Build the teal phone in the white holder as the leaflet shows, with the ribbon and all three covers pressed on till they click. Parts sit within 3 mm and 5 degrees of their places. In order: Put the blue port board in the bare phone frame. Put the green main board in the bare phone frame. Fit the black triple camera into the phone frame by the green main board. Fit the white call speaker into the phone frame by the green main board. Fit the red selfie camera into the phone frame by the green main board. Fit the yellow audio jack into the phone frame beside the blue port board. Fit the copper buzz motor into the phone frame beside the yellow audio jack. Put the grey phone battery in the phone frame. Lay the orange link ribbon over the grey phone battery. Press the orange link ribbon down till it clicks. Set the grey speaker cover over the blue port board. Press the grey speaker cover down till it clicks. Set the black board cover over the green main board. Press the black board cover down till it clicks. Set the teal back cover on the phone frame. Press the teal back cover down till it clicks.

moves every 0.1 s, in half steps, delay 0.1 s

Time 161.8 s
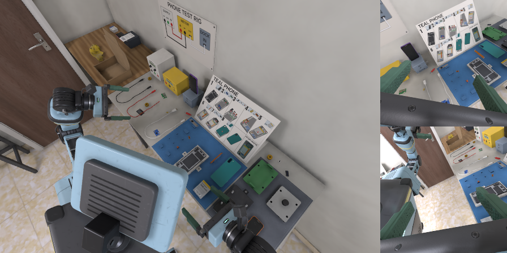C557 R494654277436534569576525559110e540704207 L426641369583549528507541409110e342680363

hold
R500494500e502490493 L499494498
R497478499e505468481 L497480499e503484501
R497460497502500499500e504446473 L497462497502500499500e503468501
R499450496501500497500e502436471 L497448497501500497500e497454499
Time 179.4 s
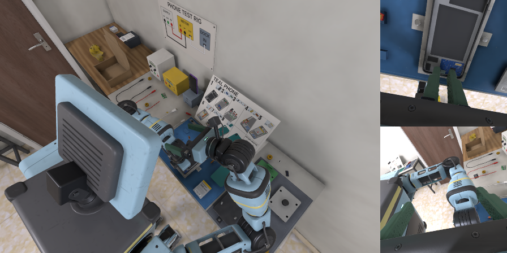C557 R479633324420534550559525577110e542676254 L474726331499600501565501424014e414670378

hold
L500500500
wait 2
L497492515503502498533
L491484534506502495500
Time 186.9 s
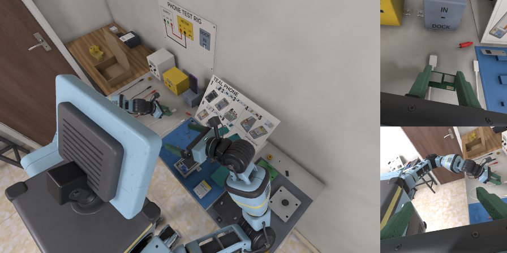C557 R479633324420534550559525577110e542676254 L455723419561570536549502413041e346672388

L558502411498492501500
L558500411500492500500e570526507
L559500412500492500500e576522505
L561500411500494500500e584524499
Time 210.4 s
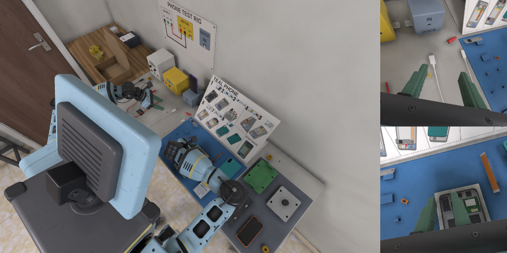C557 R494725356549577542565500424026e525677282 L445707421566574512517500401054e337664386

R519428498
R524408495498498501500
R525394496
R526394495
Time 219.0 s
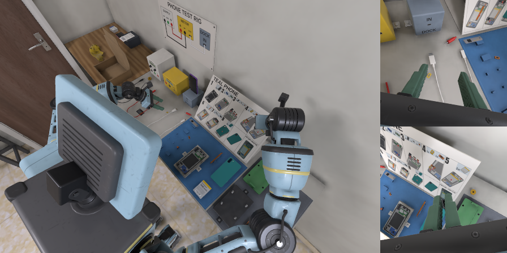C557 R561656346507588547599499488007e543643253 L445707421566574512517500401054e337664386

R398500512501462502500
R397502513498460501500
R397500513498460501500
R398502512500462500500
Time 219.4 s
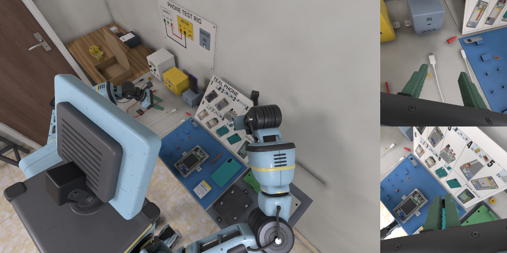C557 R537656349491588546598499520007e542644255 L445707421566574512517500401054e337664386

R398502512501462502500
R403502511501462502500
R409512509500464500500
R430540508500472500500
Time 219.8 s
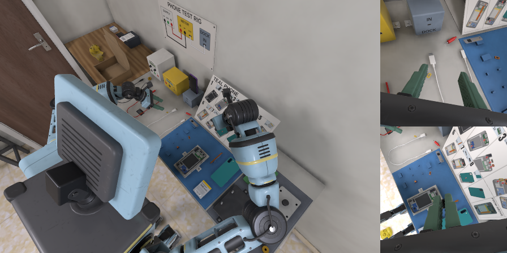C557 R515656352478588542588499547007e540645262 L445707421566574512517500401054e337664386

R455568507498482501500
R475592504498490501500
R484606502500494500500
R490612500
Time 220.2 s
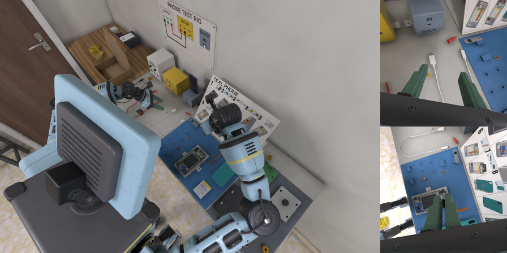C557 R504667353473588538580499560007e539652265 L445707421566574512517500401054e337664386

R490610500500496500500
R490610500
R488612501500496500500e502552489
R488610501500496500500e498550491
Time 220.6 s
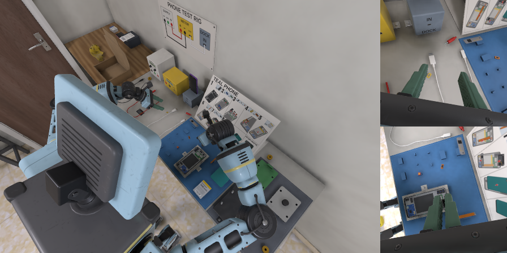C557 R501694353471588537578500562007e540665262 L445707421566574512517500401054e337664386

R491610502500496500500e494552492
R491602502502496499500
R491596502500496500500
R493570500
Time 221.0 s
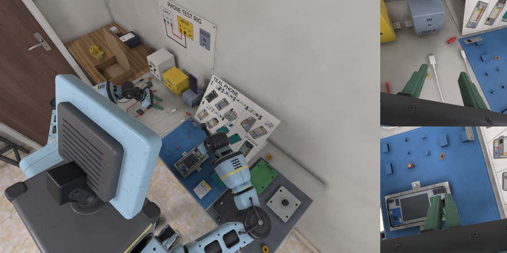C557 R499717354470588536576499565007e539676260 L445707421567574512517500402054e337664386

R497540500
R500514500
hold
R500500500
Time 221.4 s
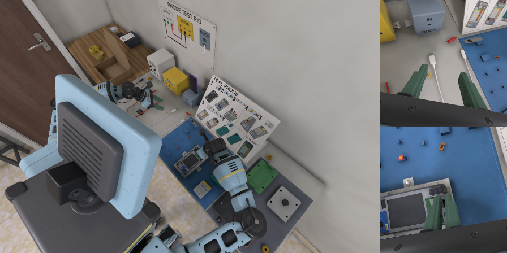C557 R498727354469588536575500566007e538681260 L445707421566574512517500401054e337664386

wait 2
R500502500
R500506500
R500508500
R500508500
R500506500
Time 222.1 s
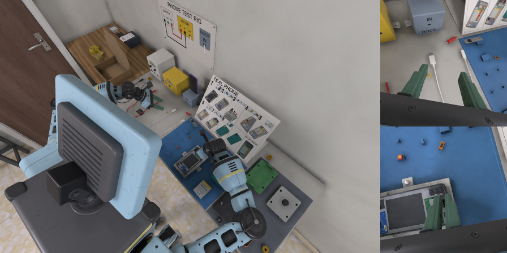C557 R498728354470588536576500566007e538682260 L445707421566574512517500401054e337664386

hold
R500502500
hold
hold
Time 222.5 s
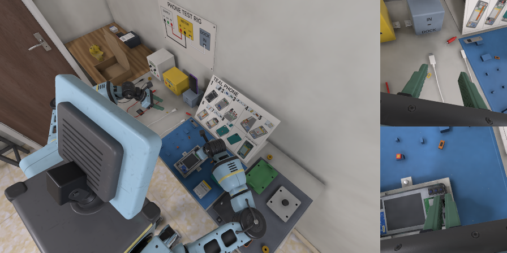C557 R498729354470588536576500565007e538682260 L445707421566574512517500401054e337664386

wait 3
R502498499499500498500
hold
R500500500
hold
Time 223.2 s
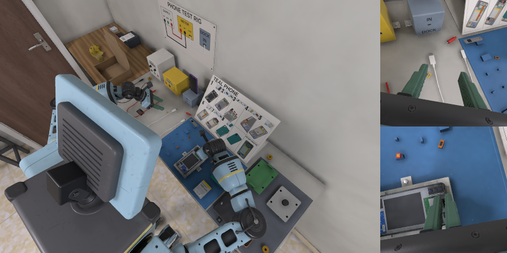C557 R498729354470589535576499566007e538682260 L445707421566574512517500401054e337664386

hold
hold
R499500498501500502500
R499500498502500503500
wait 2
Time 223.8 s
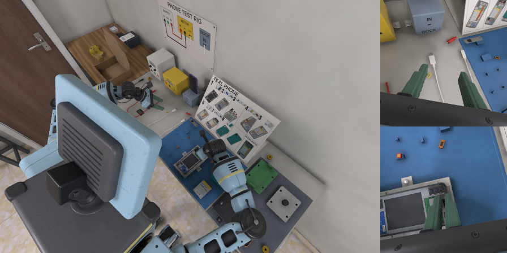C557 R498729353469588536576500565007e538682260 L445707421566574512517500401054e337664386

hold
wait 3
R498500501499500498500
hold
hold
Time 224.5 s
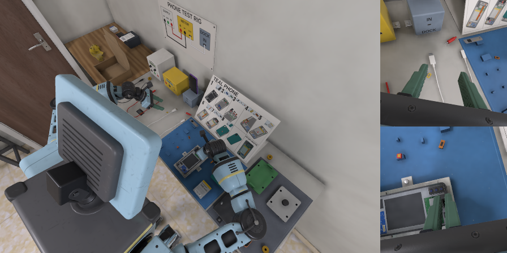C557 R498729353469588536576500566007e538682260 L445707421566574512517500401054e337664386

hold
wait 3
R502500499499500498500
hold
hold
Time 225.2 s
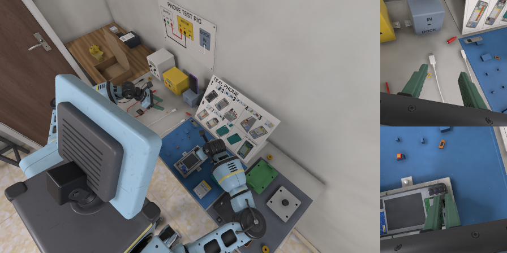C557 R498729353470588536576500565007e538682260 L445707421566574512517500401054e337664386

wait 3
R501500502501500502500
R501498502502502503500
R500500500
hold
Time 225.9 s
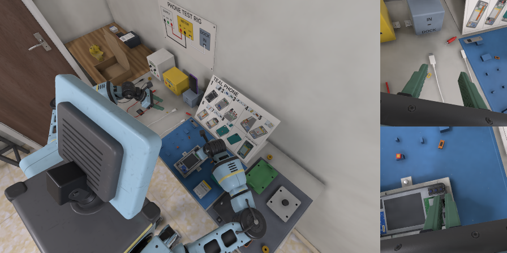C557 R498729354469588536576500565007e538682260 L445707421566574512517500401054e337664386

hold
hold
hold
R500500500500500500506
hold
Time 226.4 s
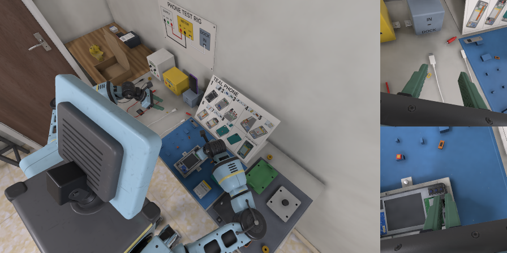C557 R498729354469588536576500565008e538682259 L445707421566574512517500401054e337664386

hold
hold
R500496500
R500492500
R502486499
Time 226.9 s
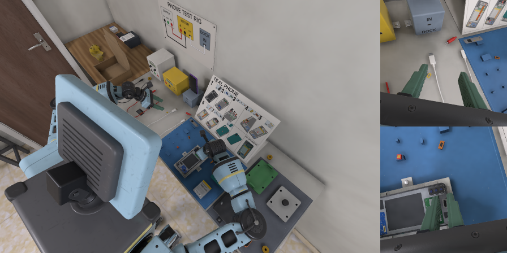C557 R498729354469588536576500565013e538682260 L445707421566574512517500401054e337664386

R503482498
R503484498500500500507
hold
hold
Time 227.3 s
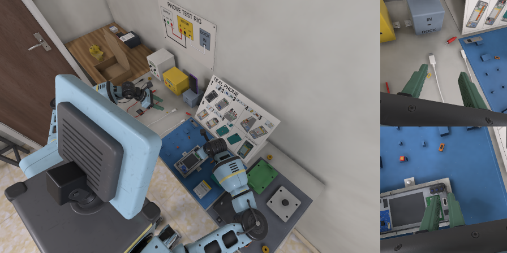C557 R498726353469588536576500565015e538681259 L445707421566574512517500401054e337664386

hold
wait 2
R485498504505502504500
R469496509510506507503
R445498517514514512500
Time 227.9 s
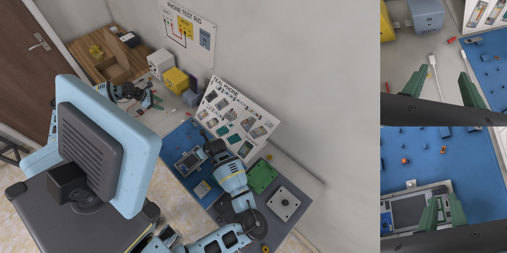C557 R496725354468586539577500564020e538681259 L445707421566574512517500401054e337664386

R426496521519518515500
R414498523522518516500
R413498524525518516500
R420504523524518515500
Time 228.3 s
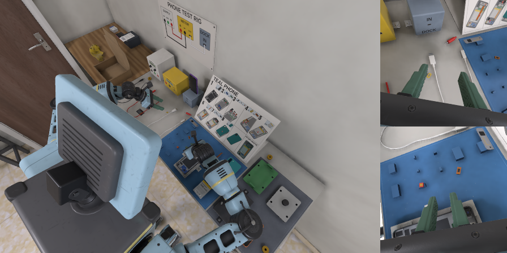C557 R480724358465576555584500554023e536688259 L445707421566574512517500401054e337664386

R430510520521516511500
R452512514516512508500
R474512505509506506500
R491506502
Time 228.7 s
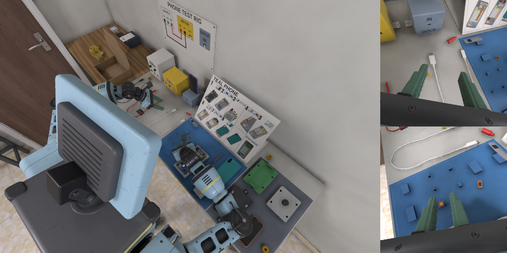C557 R467726362466565568590500545023e530698261 L445707421566574512517500401054e337664386

R498502501
hold
hold
R496508501
R492516503500498500500e498500504
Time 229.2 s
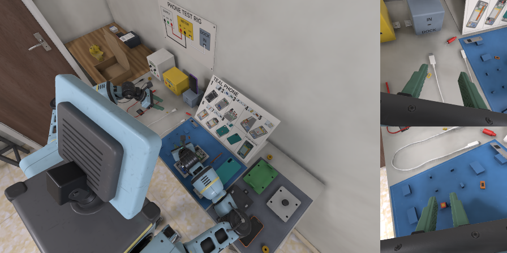C557 R467727362466564569590500544023e529700261 L445707421566574512517500401054e337664386

R491522502
R492520503500498500500
R494516502
R498508501
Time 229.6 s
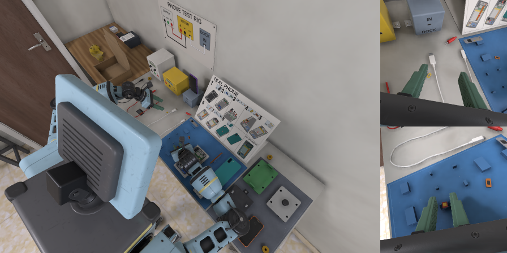C557 R465731363465564568589500546023e528701261 L445707421566574512517500401054e337664386

hold
hold
R500500500500500500497
hold
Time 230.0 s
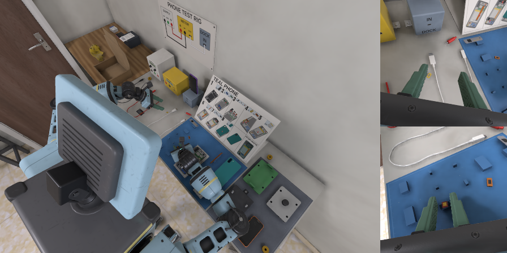C557 R465732363465564568589500546023e527701261 L445707421566574512517500401054e337664386

R500500500500500500497
hold
hold
hold
R501500502500500500504
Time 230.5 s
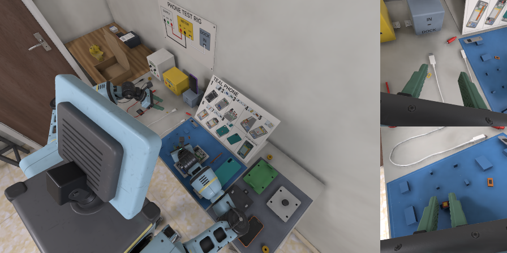C557 R465732363465564568589500546019e527701261 L445707421566574512517500401054e337664386

hold
hold
R499498498
R499496498
R502496499
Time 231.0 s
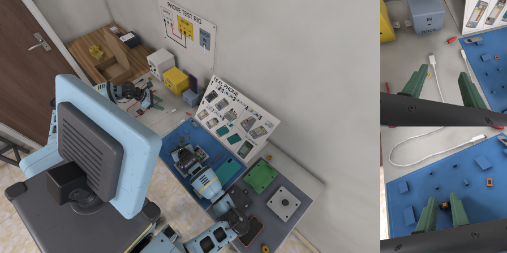C557 R465732363465564568589500546023e527701261 L445707421566574512517500401054e337664386

hold
R500498500
R500498500500500500497
hold
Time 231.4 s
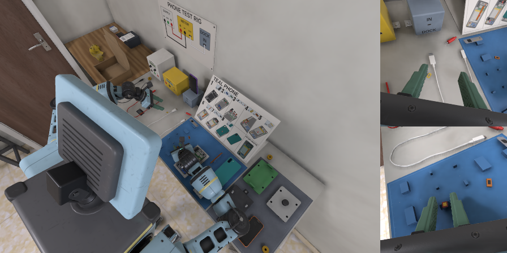C557 R465731363465564568589500546023e527701261 L445707421566574512517500401054e337664386

R500500500500500500497
hold
hold
R500502500
hold
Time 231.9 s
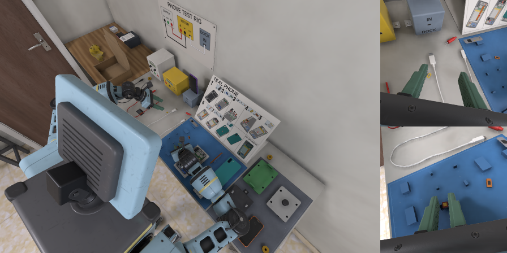C557 R465731363465564568589500546017e528701261 L445707421566574512517500401054e337664386

R500504500
R500504500500500500497
hold
R500500500500500500497
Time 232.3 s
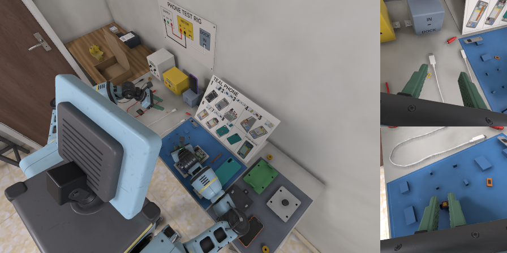C557 R465732363465564568589500546015e527701261 L445707421566574512517500401054e337664386

hold
R500500500500500500497
hold
hold
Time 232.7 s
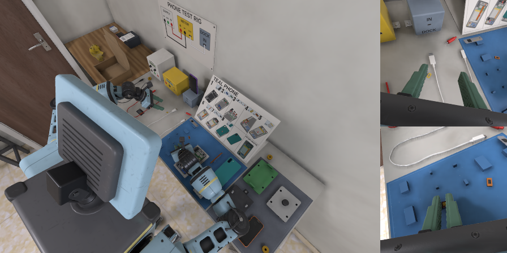C557 R465732363465564568589500546010e527701261 L445707421566574512517500401054e337664386

hold
R500494500
R506486498
R522472493500496500500
R543464485500492500500
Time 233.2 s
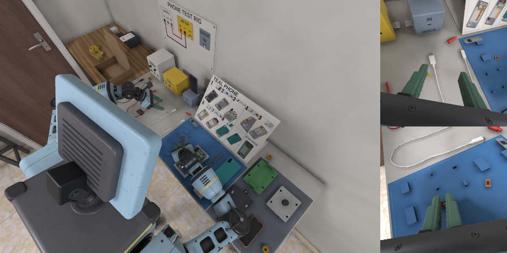C557 R466730363464564568589500546010e528700261 L445707421566574512517500401054e337664386

R569470475500486500500
R589482468500482500500
R599492465500482500500
R596498465500482500500
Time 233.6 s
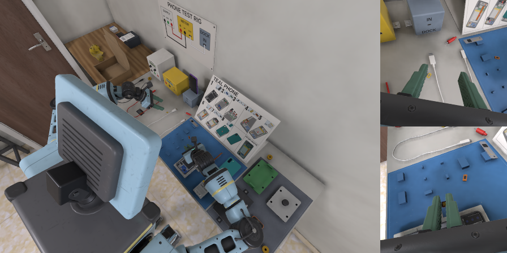C557 R482724357458564564583500555010e536692253 L445707421567574512517500401054e337664386

R590504467500482500500
R577508472500484500500
R551512481500490500500
R524512492500494500500
